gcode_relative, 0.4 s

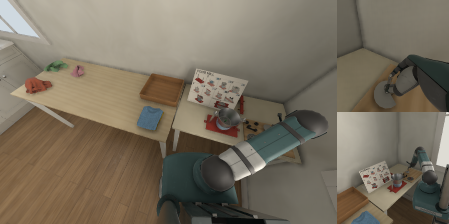R 419 -639 92, 53 -8 -85, -15 -99 0, 16, tips 15 25 124, 15 68 126, 6 44 74. Base. Head 2 56. Camera 11 175 863, 55 2 -83, 3 -100 0

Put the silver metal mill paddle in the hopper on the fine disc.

G91 G1 X0.0 Y0.0 Z0.0 A0.0 B0.0 C0.0 S5.0
M100 (thumb) 0.0 7.7 0.0
M100 (index) 0.3 -9.0 0.8
